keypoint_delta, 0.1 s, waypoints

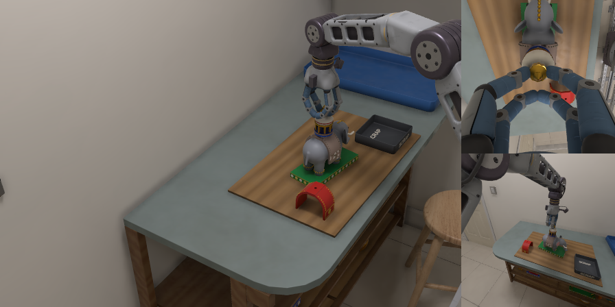R 212 904 1471, 0 100 0, 74 0 -68, 17, tips 19 -16 146, 18 17 147, -18 4 142, -18 -7 142. Base. Camera 1131, -3 58 82, 100 5 0

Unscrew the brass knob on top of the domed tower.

R507499496505501482493501518t500519492i500471486m500484491r500516491 B500500500
